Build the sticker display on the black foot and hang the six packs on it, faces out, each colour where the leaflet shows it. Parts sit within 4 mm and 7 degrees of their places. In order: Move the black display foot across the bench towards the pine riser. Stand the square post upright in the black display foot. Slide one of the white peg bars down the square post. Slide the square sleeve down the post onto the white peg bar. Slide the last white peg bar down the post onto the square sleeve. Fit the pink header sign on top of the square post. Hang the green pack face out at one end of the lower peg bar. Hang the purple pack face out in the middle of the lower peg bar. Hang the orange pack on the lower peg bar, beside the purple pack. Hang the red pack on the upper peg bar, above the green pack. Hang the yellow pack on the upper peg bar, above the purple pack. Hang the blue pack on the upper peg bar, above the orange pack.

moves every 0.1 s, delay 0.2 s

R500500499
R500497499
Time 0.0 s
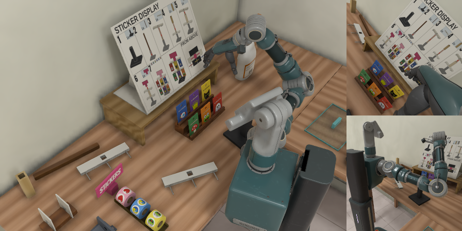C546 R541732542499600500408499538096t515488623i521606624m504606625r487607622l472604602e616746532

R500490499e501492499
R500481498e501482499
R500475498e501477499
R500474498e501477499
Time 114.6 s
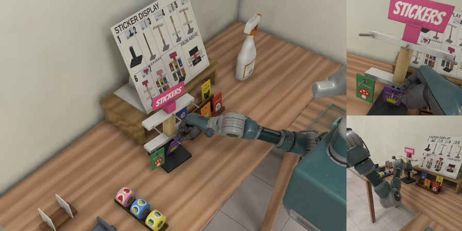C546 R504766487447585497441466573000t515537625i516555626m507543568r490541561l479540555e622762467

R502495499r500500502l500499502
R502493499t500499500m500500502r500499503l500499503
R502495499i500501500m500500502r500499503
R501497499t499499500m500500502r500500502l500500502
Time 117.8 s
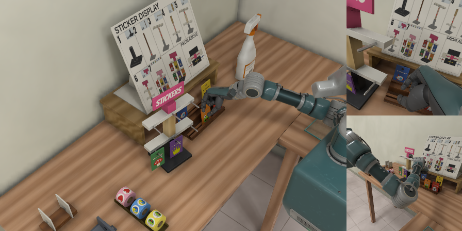C546 R528763519464591480430487570004t515533624i516561626m507543574r490540566l478540559e642742487

R507510542494496495500
R506508529496497497500
R503504514498498498500
R501501504
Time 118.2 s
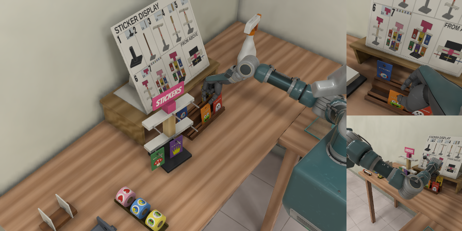C546 R531768539472591468425500566004t515533624i516561626m507543574r490540566l478540559e633736493

hold
hold
R501507498
R502514497
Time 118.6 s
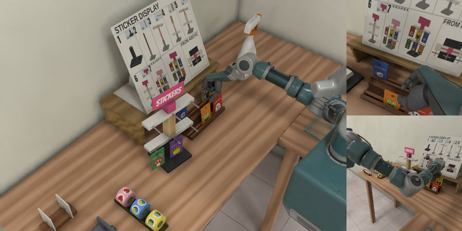C546 R532768541474591467424502565004t515533624i516561626m507543574r490540566l478540559e630735494

R502517497
R502513497501500501500
R501508497
hold
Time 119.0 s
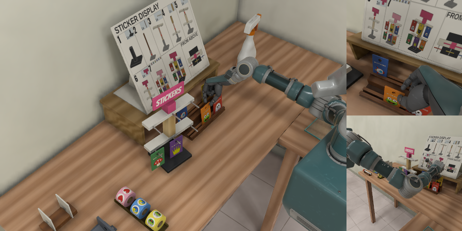C546 R532774541474591467424501565004t515533624i516561626m507543574r490540566l478540559e631736493

hold
Rt500503500i500497500
Rt500505500i500495500
Rt500505500i500495500
Rt500505500i501494500
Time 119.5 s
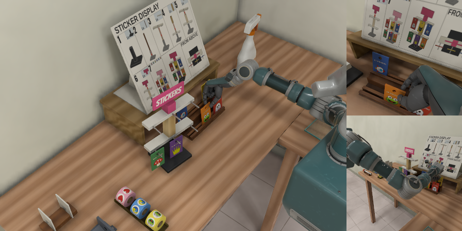C546 R532775541473591468424500565002t515534624i516559626m507543574r490540566l478540559e631737492

Rt500505500i501494500
Rt500503500i501496500
Rt501504498i501495498m500500499r500500499
Rm500500497r500500497l501500498
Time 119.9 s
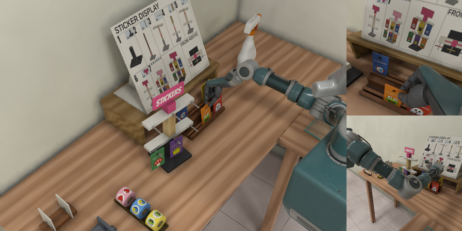C546 R532775541473591468424500565000t515538625i516555626m507543574r490540566l478540559e631737492

R500498499t501508498i501492498
R499487500m500500497r500500497l500500497
R498475500i501493498m500500497r500501498
R498469495
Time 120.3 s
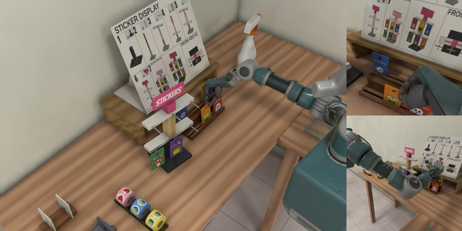C546 R532775541473591468424501565000t515539625i517554626m507543571r490540563l479540557e631737492

R499470487501501501500
R502471474502502502500
R505473461504503504500r500501499l501501499
R506478451504504504500
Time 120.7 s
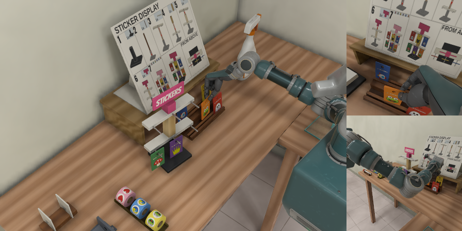C546 R532763538472591469424499565000t515539625i517554626m507543569r490541562l478540556e632735494

R507484447504504505500
R506492445504503504500
R505500445504503504500
R500507448504503504500
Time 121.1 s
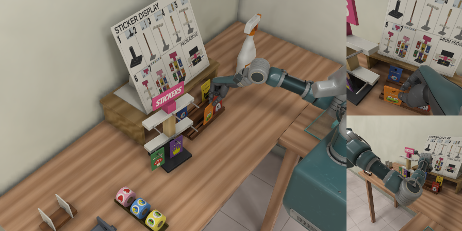C546 R535755519465591476429490569000t515539625i517554626m507543569r491542561l479541555e645735491

R494513453504503504500
R485517461503503504500
R480520470503502503500
R479517483502501502500
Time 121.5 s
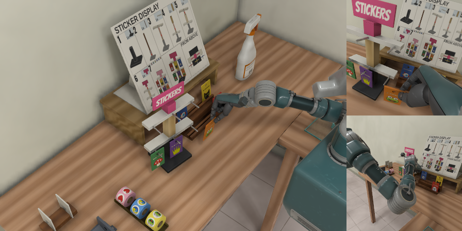C546 R534759500459590484433482572000t515539625i517554626m507543569r491542561l479541555e651740485

R482512495501501501500
R489505501501501501500
hold
hold
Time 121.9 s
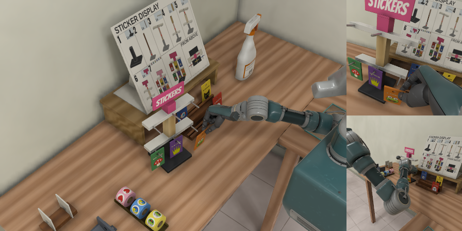C546 R526765495456589486435479573000t515539625i517554626m507543569r491542561l479541555e645749479

hold
hold
hold
R499500500499502499500
R498499502498505499500
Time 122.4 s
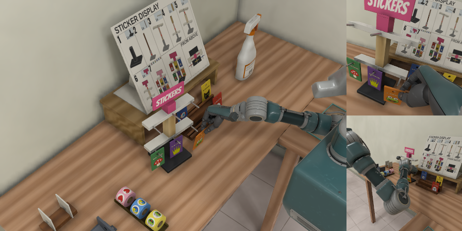C546 R526765495456589487435478573000t515539625i517554626m507543569r491542561l479541555e644750479

R496499503497506499500
R495499505497506499500
R493499508
R491499510
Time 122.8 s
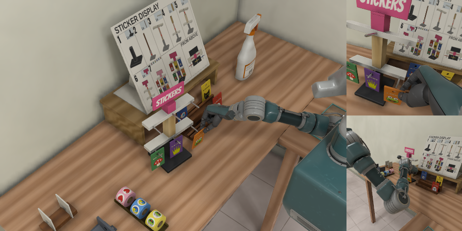C546 R524765497456589487440482578000t515539625i517554626m507543569r491542561l479541555e640752478

R490500510
R490499509
hold
R498499500
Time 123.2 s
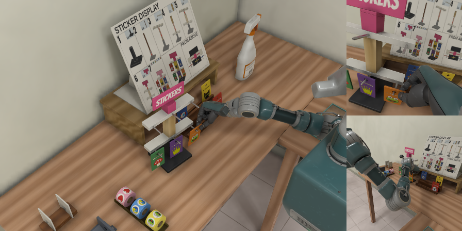C546 R521765501456589487441482579000t515539625i517554626m507543569r491542561l479541555e637752479

hold
hold
R500501499500501500500t502505499i501495499
R500502499t500502500i500498500
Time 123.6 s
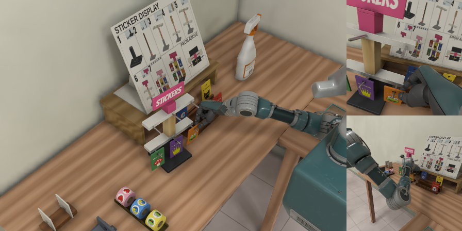C546 R520765502456589487441482579000t515539625i517554626m507543569r491542561l479541555e636752480

R500502498500501499500t500499500i500501500
Rt500499500
Rt500499499i500503500
Rt500499499i499505500
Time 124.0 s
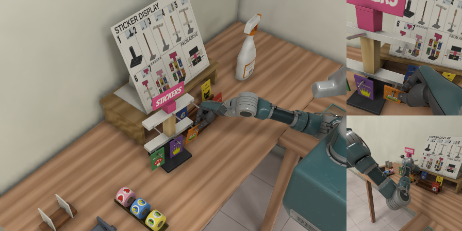C546 R520766502457589487442483579000t515537626i517553626m507543569r491542561l479541555e636752479

R500496499t500496499i498512501m500500501r500500501l500500501
R500493498t500495499i498512499m500500503r500500502l500500502
R500493498t500497499i499509498m500500504
R500496498t500499500i500502498m500500504r499500502
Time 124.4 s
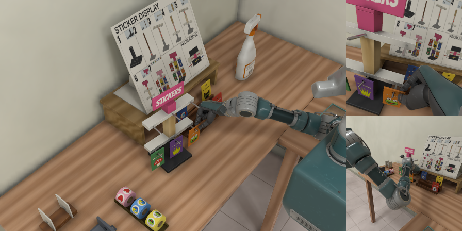C546 R520765502457589487442483579003t515533625i515560627m507543570r491542562l479541556e635752480

Rt500501500i500499499r499500502l500500502
hold
Ri500499500
Rr500499501l500499501
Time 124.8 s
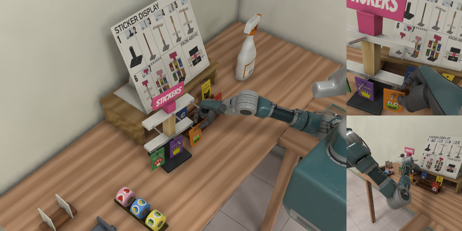C546 R520764502457589487442483579005t515532624i515561625m507543573r490542564l479540558e635751480

hold
hold
Rr500499501l501499501
R502498497501500501500
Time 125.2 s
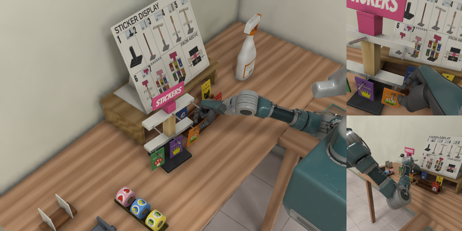C546 R520764502457589487442483579005t515533624i516561625m507543574r490541565l478540559e635751480

R505496493504500503500e511499498
R511494486504500504500
R518495478
R521495481501499500500
